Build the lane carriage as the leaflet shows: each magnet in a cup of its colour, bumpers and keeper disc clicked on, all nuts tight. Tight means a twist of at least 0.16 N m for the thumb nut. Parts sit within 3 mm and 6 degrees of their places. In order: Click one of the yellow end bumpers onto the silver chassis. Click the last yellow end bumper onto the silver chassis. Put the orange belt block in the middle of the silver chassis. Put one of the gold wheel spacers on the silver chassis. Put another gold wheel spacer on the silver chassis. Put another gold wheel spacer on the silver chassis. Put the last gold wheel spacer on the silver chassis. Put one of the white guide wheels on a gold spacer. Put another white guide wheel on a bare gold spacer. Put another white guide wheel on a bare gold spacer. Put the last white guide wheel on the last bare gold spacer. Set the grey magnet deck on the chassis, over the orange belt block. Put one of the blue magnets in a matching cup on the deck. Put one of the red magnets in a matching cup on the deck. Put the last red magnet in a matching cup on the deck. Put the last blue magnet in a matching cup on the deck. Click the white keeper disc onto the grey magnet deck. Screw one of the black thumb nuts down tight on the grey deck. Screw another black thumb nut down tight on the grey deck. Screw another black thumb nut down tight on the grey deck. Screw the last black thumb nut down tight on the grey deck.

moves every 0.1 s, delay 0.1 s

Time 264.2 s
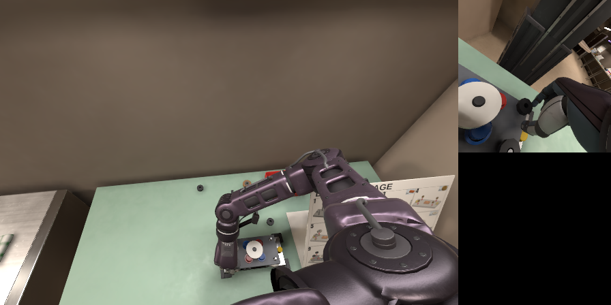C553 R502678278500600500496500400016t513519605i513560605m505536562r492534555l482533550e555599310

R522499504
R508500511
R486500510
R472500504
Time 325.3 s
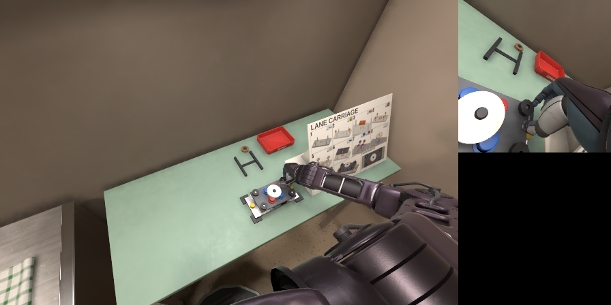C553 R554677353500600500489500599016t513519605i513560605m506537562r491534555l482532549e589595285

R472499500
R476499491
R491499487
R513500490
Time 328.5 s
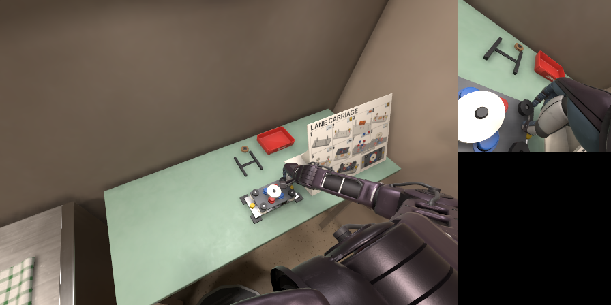C553 R554677353500600500489500599016t513519605i513560605m506537562r491534555l482532549e589595284

R472499501
R477499491
R491499487
R513500490
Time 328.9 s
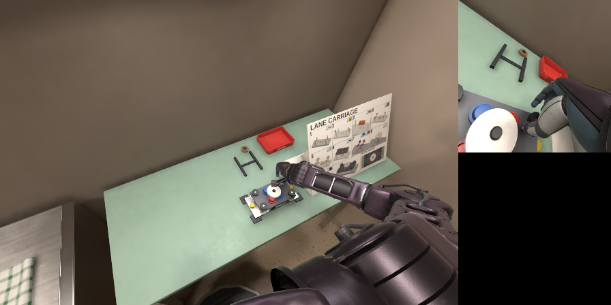C553 R547677352500600500489500599017t512518605i513559605m506537562r491534555l482532549e587598285

R526500498
R521500508
R508500513
R486499509
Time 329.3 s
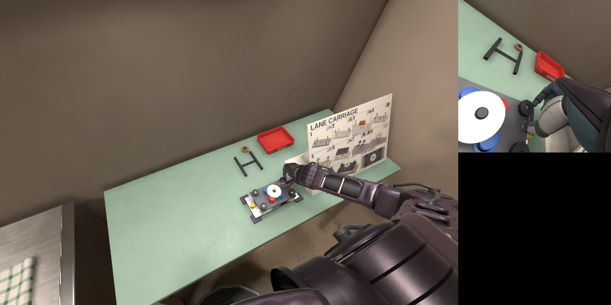C553 R554677353500600500489500599016t513519605i513560605m506537562r491534555l482532549e589595284

R472500500e490509504
R477499491
R491499487
R513500490
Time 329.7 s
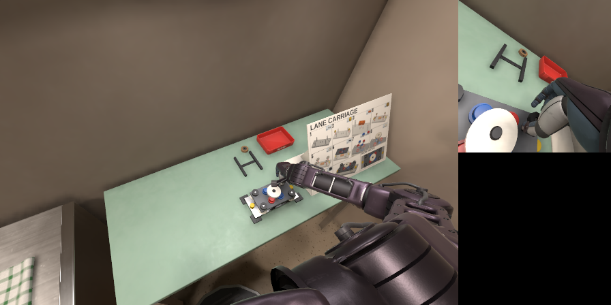C553 R547677351500600500489500599017t512519605i513559605m506537562r491534555l482532549e588598284

R526500498
R521500508
R507500512
R486499509
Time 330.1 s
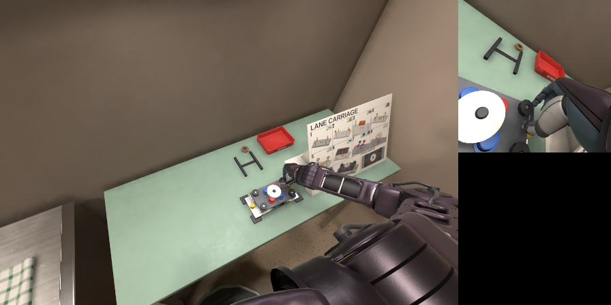C553 R554677353500600500489500599016t513519605i513560605m506537562r491534555l482532549e589595285

R473499501
R477499491
R490499487
R512500490
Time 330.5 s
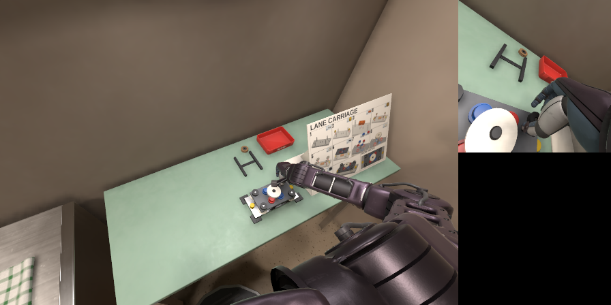C553 R547677351500600500489500599017t512519605i513559605m506537562r491534555l482532549e588598284

R526500498
R521500508
R508500512
R486499509
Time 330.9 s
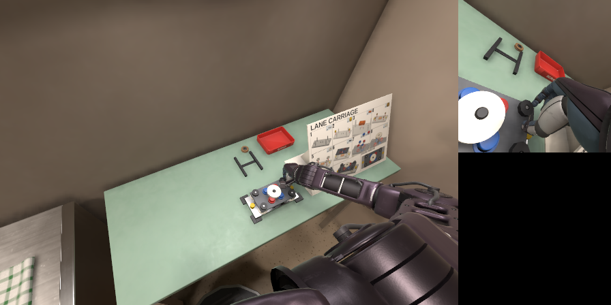C553 R554677353500600500489500599016t513519605i513560605m506537562r491534555l482532549e589595285

R472499501
R476499491
R491499487
R514500490
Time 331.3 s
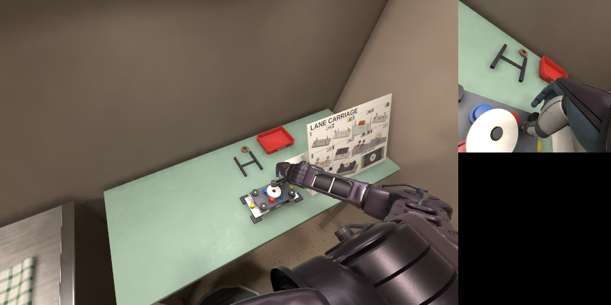C553 R547677352500600500489500599017t512518605i513559605m506537562r491534555l482532549e587598285

R526500498
R522500504
R509500506
R493499504
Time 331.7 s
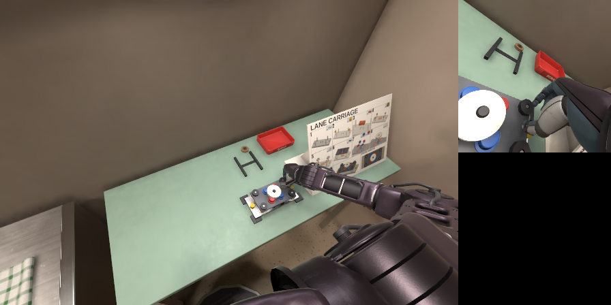C553 R554677351500600500489500599017t513519605i513560605m506537562r491534555l482532549e590595283

R485499500
R487500498
hold
hold
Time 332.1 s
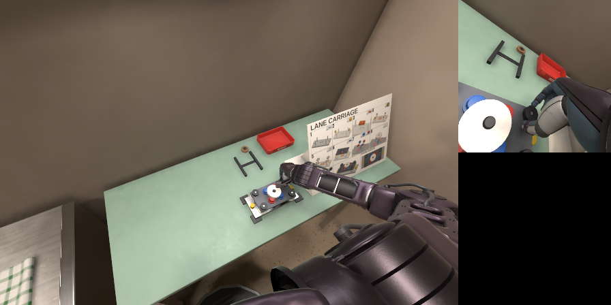C553 R551677352500600500489500599016t513519605i513559605m506537562r491534555l482532549e589597284

hold
Rt500506500i500495500
hold
Rt500506500i500495500
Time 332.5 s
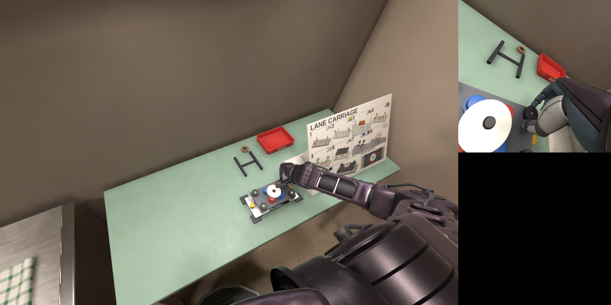C553 R551677352500600500489500599013t512522605i513557606m506537562r491534555l482532549e588597284

Rt501508498i501492498
Rt502522492i503479492m500500498r500500498l501501499
Rt504534484i506467484m500500497l501501498
R499500500500504500500t505536481i507466481r500500497e500500501
R500500500500510500500t506537481i508465481m500500497l500500498
R500500500501515500500i507465481r500500498l500500498
